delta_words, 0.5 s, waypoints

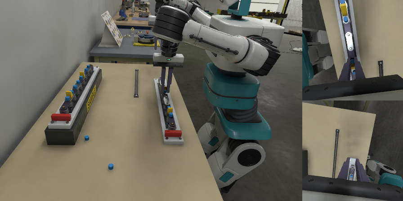R 58 291 1213, 0 100 0, 100 0 4, 22. L 88 411 903, 0 100 0, -100 0 -4, 14. Base. Camera 479, 2 46 89, 100 -5 0

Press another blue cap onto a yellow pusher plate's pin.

R right 0 L down 11 tipaway 0 close 14 B500500500
